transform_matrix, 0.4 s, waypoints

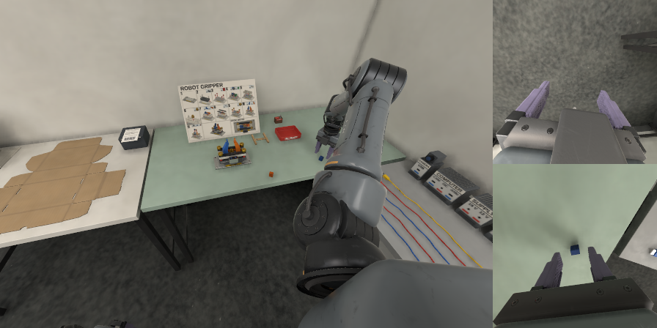R -133 -816 848, 0 0 -100, -77 63 0, 50. L 488 -49 775, 0 0 -100, 0 -100 0, 94. Base. Head -84 44. Camera 169 -82 1446, 8 -72 -69, -99 -10 0
right matrix: -0.634 -0.773 -0.003 -0.133 -0.773 0.634 0.001 -0.816 0.001 0.003 -1.000 0.848; gripper: 0.050
left matrix: 1.000 0.000 0.000 0.488 0.000 -1.000 0.000 -0.049 0.000 0.000 -1.000 0.775; gripper: 0.094
base: 0.000 0.000 0.000
head: -1.466 0.766

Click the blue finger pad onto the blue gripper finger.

right matrix: -0.634 -0.774 -0.003 -0.134 -0.774 0.634 0.002 -0.816 0.001 0.004 -1.000 0.819; gripper: 0.034
